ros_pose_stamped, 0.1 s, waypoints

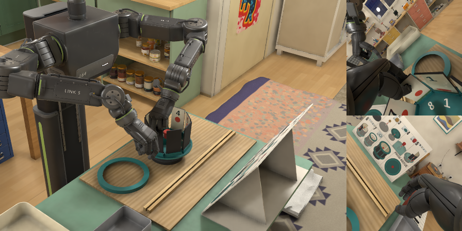R 560 -230 196, 0 0 -100, 96 26 0, 19, tips 12 24 105, 20 55 106, 6 55 106, -8 34 55, -18 33 50. L 476 -71 154, 5 -10 -99, -9 99 -10, 0, tips 13 -32 104, 19 -44 105, 6 -43 105, -8 -36 47, -18 -35 43. Base. Camera 1185 -995 943, -48 70 -53, 81 59 4
right_pose: {position: {x: 0.5603, y: -0.2301, z: 0.1961}, orientation: {x: 0.606, y: 0.795, z: 0.002, w: 0.000}}
right_gripper: {position: 0.0187}
right_thumb: {thumb_x: 0.0123, thumb_y: 0.0237, thumb_z: 0.1048}
right_index: {index_x: 0.0198, index_y: 0.0549, index_z: 0.1056}
right_middle: {middle_x: 0.0056, middle_y: 0.0550, middle_z: 0.1058}
right_ring: {ring_x: -0.0083, ring_y: 0.0341, ring_z: 0.0554}
right_little: {little_x: -0.0179, little_y: 0.0330, little_z: 0.0496}
left_pose: {position: {x: 0.4758, y: -0.0713, z: 0.1537}, orientation: {x: -0.045, y: 0.998, z: -0.050, w: 0.020}}
left_gripper: {position: 0.0000}
left_thumb: {thumb_x: 0.0131, thumb_y: -0.0317, thumb_z: 0.1039}
left_index: {index_x: 0.0194, index_y: -0.0442, index_z: 0.1054}
left_middle: {middle_x: 0.0062, middle_y: -0.0430, middle_z: 0.1052}
left_ring: {ring_x: -0.0083, ring_y: -0.0361, ring_z: 0.0472}
left_little: {little_x: -0.0184, little_y: -0.0348, little_z: 0.0429}
base: {forward: 0.0000, left: 0.0000, turn_left: 0.000}

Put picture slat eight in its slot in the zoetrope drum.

right_pose: {position: {x: 0.5607, y: -0.2309, z: 0.1960}, orientation: {x: 0.608, y: 0.794, z: 0.005, w: 0.005}}
right_gripper: {position: 0.0190}
right_thumb: {thumb_x: 0.0123, thumb_y: 0.0232, thumb_z: 0.1052}
right_middle: {middle_x: 0.0056, middle_y: 0.0551, middle_z: 0.1058}
right_ring: {ring_x: -0.0084, ring_y: 0.0342, ring_z: 0.0547}
right_little: {little_x: -0.0174, little_y: 0.0330, little_z: 0.0488}
left_pose: {position: {x: 0.4781, y: -0.0711, z: 0.1513}, orientation: {x: -0.046, y: 0.997, z: -0.051, w: 0.017}}
left_thumb: {thumb_x: 0.0148, thumb_y: -0.0450, thumb_z: 0.0988}
left_index: {index_x: 0.0182, index_y: -0.0389, index_z: 0.1034}
left_middle: {middle_x: 0.0049, middle_y: -0.0356, middle_z: 0.1013}
left_ring: {ring_x: -0.0084, ring_y: -0.0354, ring_z: 0.0468}
left_little: {little_x: -0.0181, little_y: -0.0349, little_z: 0.0429}
base: {forward: -0.0002, left: 0.0003, turn_left: 0.000}
